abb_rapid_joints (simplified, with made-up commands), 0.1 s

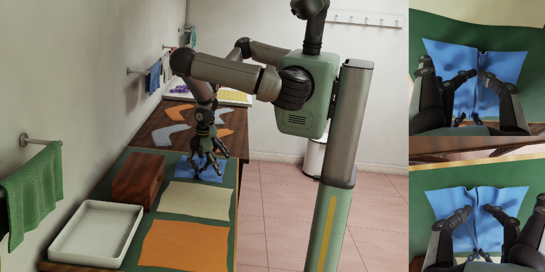R joints 99 27 -124 110 -58 -2 -26, 463 -134 32, 1 1 -100, -96 -27 -1, 21, tips 0 -18 145, 23 102 129, 0 21 148, -23 103 129. L joints 100 9 -125 108 -56 0 23, 425 27 30, 0 0 -100, 96 28 0, 0, tips 0 10 144, 23 -87 141, 0 -7 145, -23 -78 145. Torso joints 741. Base. Camera -126 1535 733, 32 -89 -33, -93 -36 8
T_ROB_R: MoveAbsJ [99.2,26.8,-124.3,109.6,-58.2,-2.2,-26.2], v10, fine, tool0;
T_ROB_R: g_MoveTo 21.2;
T_ROB_R: Set_thumb [0.0,-18.2,145.5];
T_ROB_R: Set_index [23.0,102.4,129.1];
T_ROB_R: Set_middle [0.0,20.6,148.1];
T_ROB_R: Set_ring [-23.0,102.6,129.2];
T_ROB_L: MoveAbsJ [100.3,8.6,-124.5,108.2,-55.5,-0.3,22.7], v10, fine, tool0;
T_ROB_L: g_MoveTo 0.0;
T_ROB_L: Set_thumb [0.0,10.1,143.6];
T_ROB_L: Set_index [23.0,-86.9,141.4];
T_ROB_L: Set_middle [0.0,-7.3,145.1];
T_ROB_L: Set_ring [-23.0,-77.9,145.4];
Set_torso [740.8];
Set_base [0.0,0.0,0.0];

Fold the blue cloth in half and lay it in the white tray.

T_ROB_R: MoveAbsJ [100.1,27.0,-123.8,110.3,-59.0,-1.6,-25.7], v50, fine, tool0;
T_ROB_R: g_MoveTo 18.0;
T_ROB_R: Set_thumb [0.0,-18.1,145.6];
T_ROB_R: Set_index [23.0,102.3,129.3];
T_ROB_R: Set_middle [0.0,17.3,146.5];
T_ROB_R: Set_ring [-23.0,102.6,128.9];
T_ROB_L: MoveAbsJ [101.2,8.9,-123.9,108.9,-56.1,0.5,23.1], v50, fine, tool0;
T_ROB_L: Set_thumb [0.0,2.7,140.5];
T_ROB_L: Set_index [23.0,-89.0,139.9];
T_ROB_L: Set_middle [0.0,5.7,139.1];
T_ROB_L: Set_ring [-23.0,-77.6,145.5];
